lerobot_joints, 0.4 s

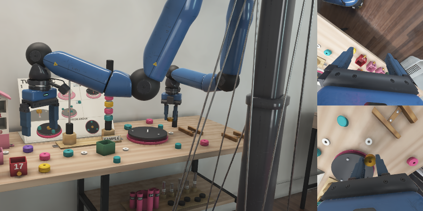R joints 17 -2 97 -1 -95 -126, 407 -315 855, 0 -1 -100, -94 -34 1, 33. L joints 33 15 95 0 -110 -33, 449 453 960, 0 0 -100, 0 100 0, 94. Torso joints 788. Base. Camera -376 1167 1273, 49 -85 -21, -86 -51 6
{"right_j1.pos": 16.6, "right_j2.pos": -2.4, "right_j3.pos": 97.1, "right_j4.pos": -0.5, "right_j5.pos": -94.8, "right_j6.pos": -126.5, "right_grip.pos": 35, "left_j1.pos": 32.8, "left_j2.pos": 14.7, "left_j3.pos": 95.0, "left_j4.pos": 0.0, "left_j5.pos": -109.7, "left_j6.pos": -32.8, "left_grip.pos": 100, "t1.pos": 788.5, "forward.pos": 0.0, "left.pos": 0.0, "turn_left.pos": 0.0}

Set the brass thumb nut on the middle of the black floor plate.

{"right_j1.pos": 4.7, "right_j2.pos": 1.6, "right_j3.pos": 94.6, "right_j4.pos": -0.2, "right_j5.pos": -96.1, "right_j6.pos": -149.6, "right_grip.pos": 0, "left_j1.pos": 32.8, "left_j2.pos": 14.6, "left_j3.pos": 95.0, "left_j4.pos": 0.0, "left_j5.pos": -109.7, "left_j6.pos": -32.8, "left_grip.pos": 100, "t1.pos": 788.5, "forward.pos": 0.0, "left.pos": -0.1, "turn_left.pos": 0.0}
